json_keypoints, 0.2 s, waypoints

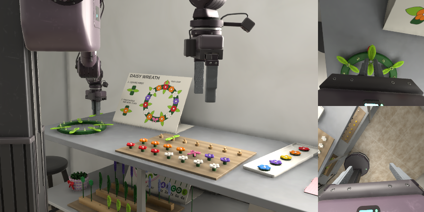R 393 -327 331, 0 0 -100, 0 -100 0, 110. L 44 740 64, 0 0 -100, 80 -60 0, 15. Base. Camera 236 -1038 434, 8 98 -18, 100 -8 1
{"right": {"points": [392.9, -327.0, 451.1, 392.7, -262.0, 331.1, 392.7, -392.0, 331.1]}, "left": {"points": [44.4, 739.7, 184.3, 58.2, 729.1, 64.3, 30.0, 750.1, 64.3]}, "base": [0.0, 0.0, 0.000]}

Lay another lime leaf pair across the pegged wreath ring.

{"right": {"points": [392.5, -326.8, 451.3, 392.5, -261.8, 331.3, 392.4, -391.8, 331.3]}, "left": {"points": [45.2, 739.2, 170.5, 56.3, 730.7, 50.5, 33.4, 747.7, 50.5]}, "base": [0.0, -0.1, 0.000]}
